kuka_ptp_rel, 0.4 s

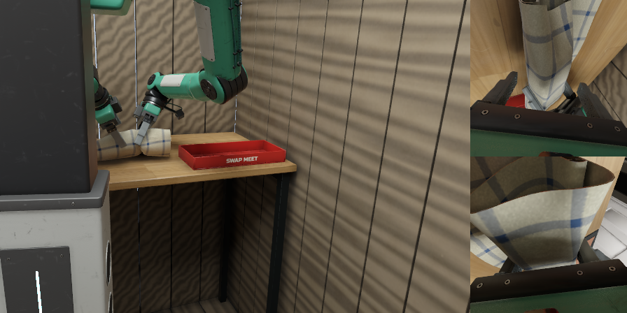R joints 30 14 -36 64 61 -99 -71, 532 -116 52, -44 38 -81, -90 -18 40, 68. L joints 40 20 -84 97 14 -57 3, 510 -67 93, 48 -37 -80, 88 19 44, 97. Torso joints 870. Base. Camera -715 -153 373, 94 -21 -28, -20 -98 5

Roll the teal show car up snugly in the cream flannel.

R: PTP_REL {A1 8.53, A2 -6.76, A3 -1.71, A4 -21.88, A5 2.84, A6 -10.47, A7 0.01}
R: GRIP(49.6)
L: PTP_REL {A1 -4.63, A2 -5.78, A3 -1.11, A4 -9.14, A5 -23.33, A6 3.53, A7 5.52}
L: GRIP(43.4)
